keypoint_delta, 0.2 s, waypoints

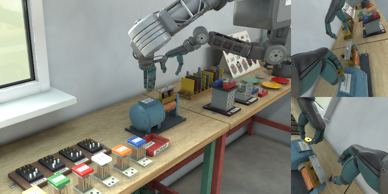R 130 469 1567, -14 99 3, -97 -14 20, 46, tips 15 16 124, 21 77 125, 4 77 125, -12 78 122. L 33 501 1421, 1 100 0, -14 0 -99, 21, tips 16 -29 124, 21 -63 125, 3 -67 125, -12 -61 122. Base. Camera 707, 1 36 93, 100 -2 0

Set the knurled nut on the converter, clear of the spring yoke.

R465532453505493456543511513t500500499i500500500m500500500r500500500 L488541487500500514499500485t499494498i499503499m501504499r500500500 B500500500
